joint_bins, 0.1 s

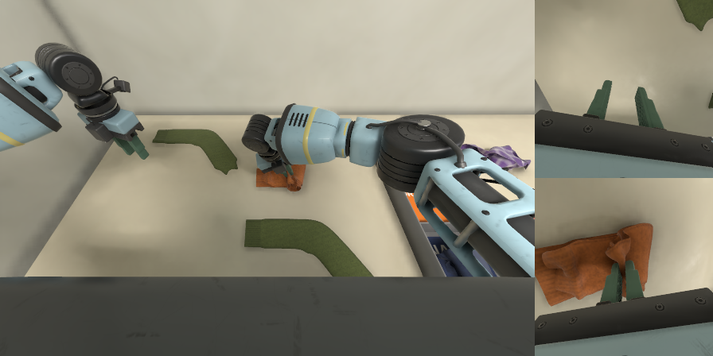R joints 103 2 -104 65 70 -92 60, 560 -67 840, 13 -42 -90, 9 -90 43, 7. L joints 103 56 -77 95 85 -95 19, 523 344 974, 1 -1 -100, -33 -94 1, 36. Torso joints 444. Base. Head 0 54. Camera 166 0 1347, 59 0 -81, 0 -100 0

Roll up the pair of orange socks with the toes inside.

128 127 128 127 128 127 128 59 128 128 128 128 128 128 128 84 128 128 128 128 128 128
